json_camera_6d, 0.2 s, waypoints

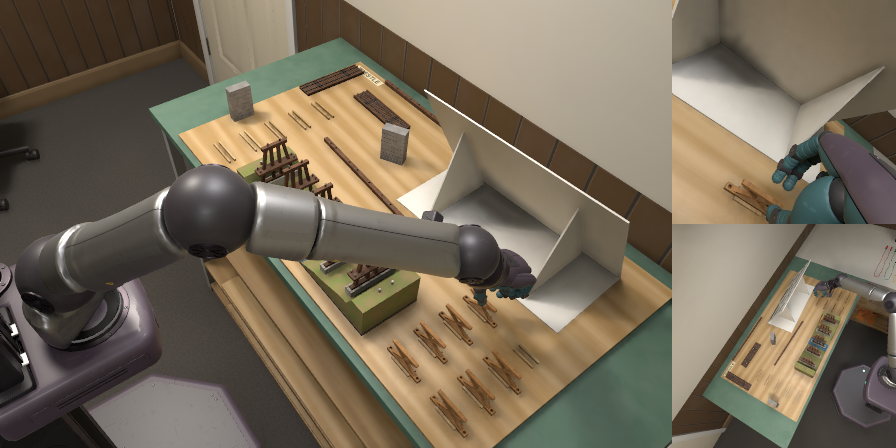R 265 120 944, 1 67 74, 81 -44 38, 21, tips 15 28 124, 24 64 125, 7 65 125, -10 40 66, -21 39 59. Base. Camera 861, 0 -67 -74
{"arm": {"position": [0.265, 0.120, 0.944], "rotation": [-0.581, -0.603, 0.546, 0.814, -0.436, 0.384], "gripper": 0.021, "thumb": [0.015, 0.028, 0.124], "index": [0.024, 0.064, 0.125], "middle": [0.007, 0.065, 0.125], "ring": [-0.010, 0.040, 0.066], "little": [-0.021, 0.039, 0.059]}, "base": [0.000, 0.000, 0.000]}

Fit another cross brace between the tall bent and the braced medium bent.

{"arm": {"position": [0.266, 0.134, 0.959], "rotation": [-0.582, -0.603, 0.546, 0.814, -0.436, 0.384], "gripper": 0.021, "thumb": [0.015, 0.029, 0.124], "index": [0.024, 0.064, 0.125], "middle": [0.007, 0.065, 0.125], "ring": [-0.010, 0.040, 0.066], "little": [-0.021, 0.039, 0.059]}, "base": [0.000, 0.000, 0.000]}
